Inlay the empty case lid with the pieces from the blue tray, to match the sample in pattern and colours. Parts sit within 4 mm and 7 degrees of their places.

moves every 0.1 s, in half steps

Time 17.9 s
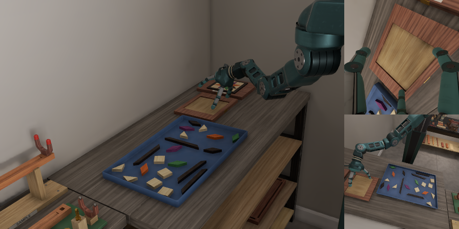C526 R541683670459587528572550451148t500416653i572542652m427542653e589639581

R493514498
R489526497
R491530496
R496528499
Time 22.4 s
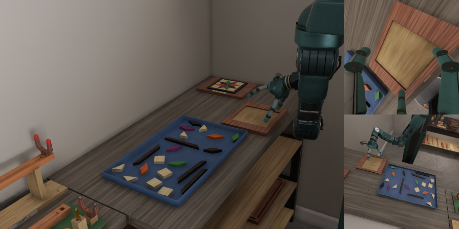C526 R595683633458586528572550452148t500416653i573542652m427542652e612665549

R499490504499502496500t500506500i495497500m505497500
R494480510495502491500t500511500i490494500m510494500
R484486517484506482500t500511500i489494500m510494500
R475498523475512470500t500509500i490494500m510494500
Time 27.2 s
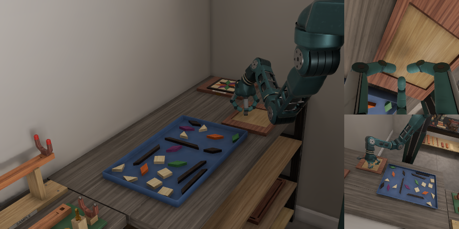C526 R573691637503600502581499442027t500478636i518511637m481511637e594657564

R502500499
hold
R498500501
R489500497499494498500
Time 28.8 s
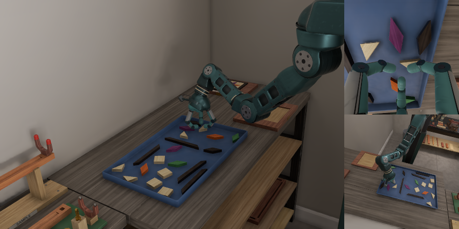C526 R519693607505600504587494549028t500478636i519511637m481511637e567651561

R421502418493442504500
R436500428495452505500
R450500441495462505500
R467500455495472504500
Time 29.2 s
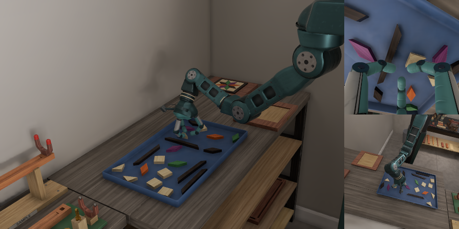C526 R506693593502600502566497575028t500478637i519511637m481511637e559649557

R477500471497482503500
R487500485499490502500
R496500495
hold
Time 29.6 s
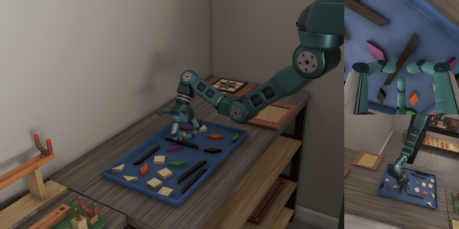C526 R502693588500600500556500583028t500478636i519511637m481511637e557648556

hold
hold
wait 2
R499512498
R499524496
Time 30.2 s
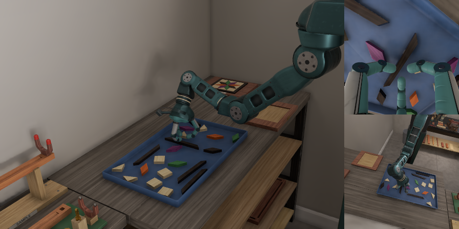C526 R502695587500600500556500583028t500478636i519511637m481511637e557648556

R499526496
R499518498
R499510498
R500506500
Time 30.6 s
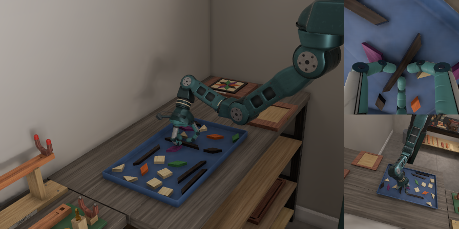C526 R501698587500600500556500583028t500478636i519511637m481511637e558649555

R500502500
hold
hold
Rt500503500i497499500m503498500
Rt500505500i496497500m505497500
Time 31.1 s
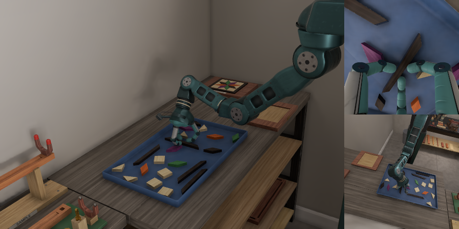C526 R501698587500600500556500583027t500478636i519511637m481511637e558649555

Rt500505500
Rt500504500i495497500m504497500
Rt500501499i498499499m502499498
Rt500501498i498499498m503498497
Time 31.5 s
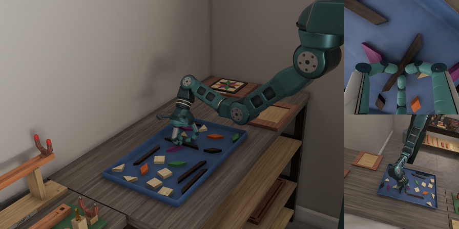C526 R502698587500600500556500583020t500481637i515509637m485509638e558649555

hold
Rm502499498
Rm501499499
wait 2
R500482500
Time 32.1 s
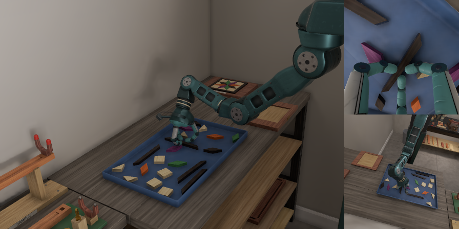C526 R502698587500600500556500583020t500480636i515509636m485509636e558649555

R500464500
R500450500
R501450502499500498500
R506464513499506498500
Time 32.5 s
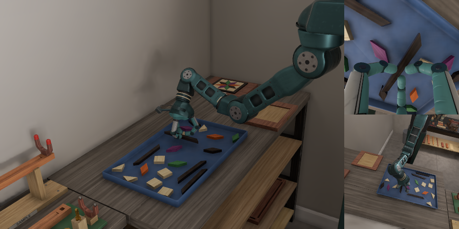C526 R502691587500600500556500583020t500480636i515509636m485509636e557648556

R512484528502514499500
R523498544502524499500
R533500559502534499500
R545498573503542497500
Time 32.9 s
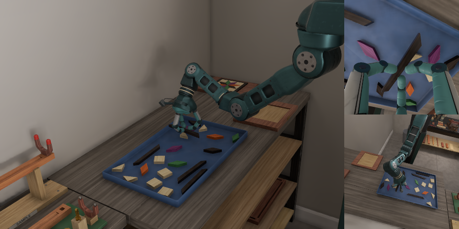C526 R506688596501600501569499572020t500480636i515509636m485509636e559647560

R557498584503550497500t500502499i500499499m500498500
R570498593504556499500i500499499m500498500
R579498596502560499500i500499499m500498499
R587500594502562499500i500498499m500498499
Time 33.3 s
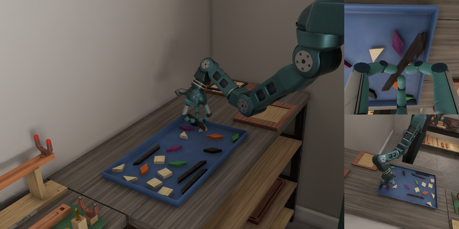C526 R520687615503600502592497539020t500480636i515509636m485508636e568646566

R592500591502562499500i500498500m500498500
R598500585502560499500i500498500m500498500
R601500580502560499500i500498500m500498500
R605502572502560501500t500503498i499498499m501498499
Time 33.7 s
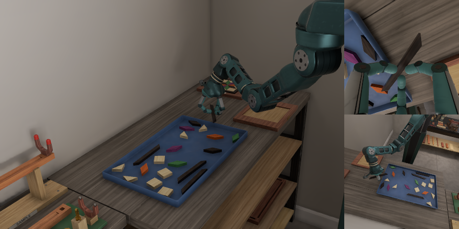C526 R538687631504600501600496501020t500480636i515509636m485508637e578646572

R606502566503558503500i499498499m501498499
R601504555501552504500t500503499i499498499m501498499
R590504547501544502500i499498499m501498499
R575506537501538502500i499498499m501498499
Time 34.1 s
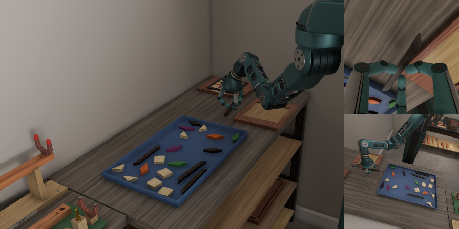C526 R562688645501600500590499457019t500481636i515509636m485508637e589646575

R559506525502530501500i499498499m501498499
R537512514502518499500i499498499m501498499
R519516507502508499500i499498500m501498499
R507510502500502500500i499498500m501498499
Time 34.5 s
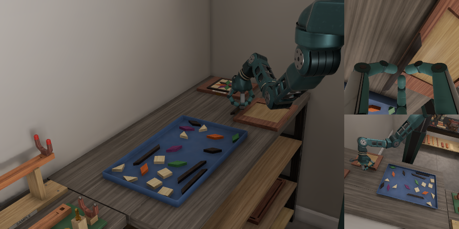C526 R571690649500600500583500444019t500481636i515509636m485508637e593646575

Ri499498499m501498499
Ri499498499m501498499
Ri499498499m501498499
Ri499498499m501498499
Ri499498499m501498499
Ri499498499m501498499
Ri499498499m501498499
Ri499498499m501498499
Ri499498499m501498499
R500498500i499498499m501498499
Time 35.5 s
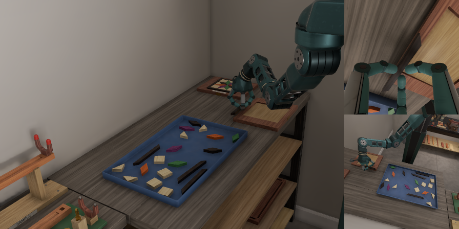C526 R571691649500600500583500444019t500481636i515509637m485508637e593646575

R505488505i499498499m501498499
R514480513502500499500i499498499m501498499
R532480526i499498499m501498499
R550490536i499498499m501498499
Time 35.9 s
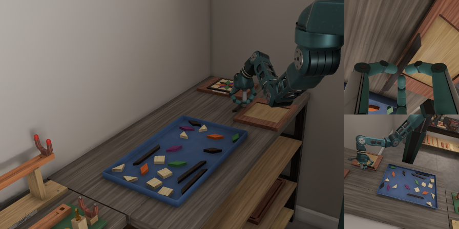C526 R575688652501600501583500444019t500481636i515509637m485508637e595644577

R560500535498500501500i499498499m501498499
R558510528496500501500i499498499m501498499
R540516516i499498499m501498499
R520518505498500501500i499498499m501498499
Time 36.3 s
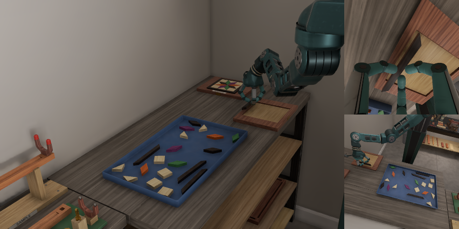C526 R586690658500600499583499444019t500481636i515509637m485508637e600637583

R506512500i499498499m501498499
R502504499i499498499m501498499
Ri499498499m501498499
Ri499498499m501498499
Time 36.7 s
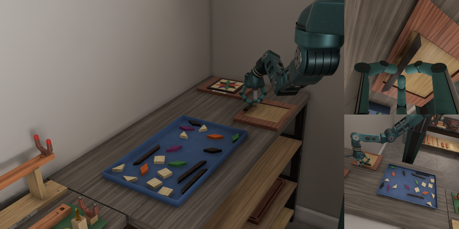C526 R587691658500600499583499444019t500481636i515509637m485508637e601637583

Ri499498499m501498499
Ri499498499m501498499
Ri499498499m501498499
Ri499498498m501498499
Ri499498498m501498499
Ri499498499m501498499
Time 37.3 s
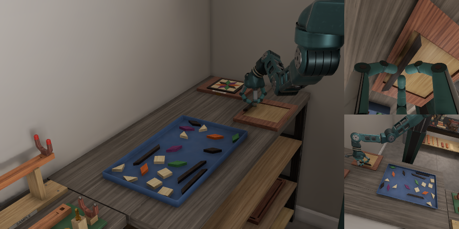C526 R587691658500600499583499444019t500481636i515509636m485508637e601637583

R498500501i499498499m501498499
R497508503502500501500i499498499m501498499
R495514504505500503500i499498499m501498499
R497514503i499498499m501498499
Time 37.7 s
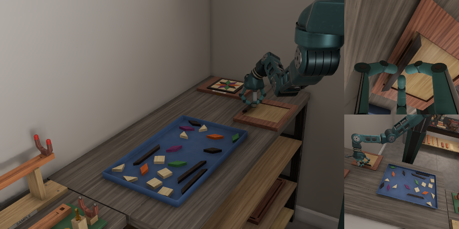C526 R586693658499600500583501444019t500481636i515509636m485508637e601637582

R499508502i499498499m501498499
R501504502i499498499m501498499
R500504500i499498499m501498499
R499502498i499498499m501498499
